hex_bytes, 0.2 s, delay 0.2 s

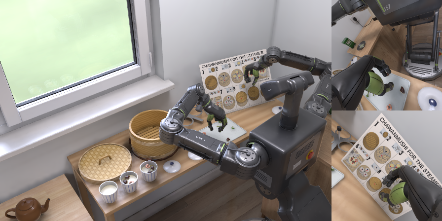R 403 1071 1657, 0 100 -1, -63 1 78, 21, tips 16 29 125, 23 65 125, 6 65 125, -10 40 66, -22 39 59. L 185 1143 1367, -5 100 -3, -99 -4 11, 23, tips 15 -28 124, 24 -66 125, 6 -65 126, -10 -40 66, -21 -39 59. Base. Camera 1263, -3 60 80, 100 5 0

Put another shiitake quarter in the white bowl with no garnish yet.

800800800800800800C5E8008008008008008008008008008008008008008008006E57059AD82A7CD8ECC2F800800800800800800800800800800800800800800800800800800
